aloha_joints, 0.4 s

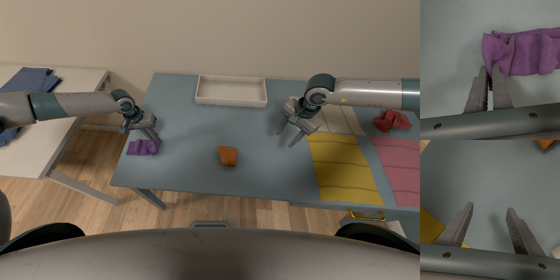R joints 86 57 -108 119 -103 72 -59, 503 -313 988, 1 0 -100, 84 55 1, 60. L joints 74 49 -106 98 81 -56 51, 564 268 883, 0 -18 -98, -1 98 -18, 8. Torso joints 872. Base. Head 0 58. Camera 125 -1 1582, 53 0 -85, 0 -100 0
[1.286, 0.855, -1.843, 1.717, 1.418, -0.977, 0.895, 0.06, 1.494, 1.002, -1.881, 2.069, -1.804, 1.259, -1.036, 0.47, 0.872, 0.000, 0.000, 0.000, 0.000, 1.011]

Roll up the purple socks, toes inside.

[1.193, 0.978, -1.747, 1.654, 1.667, -0.832, 0.621, 0.06, 1.493, 1.001, -1.881, 2.068, -1.804, 1.259, -1.037, 0.47, 0.872, 0.000, 0.000, 0.000, 0.002, 1.011]
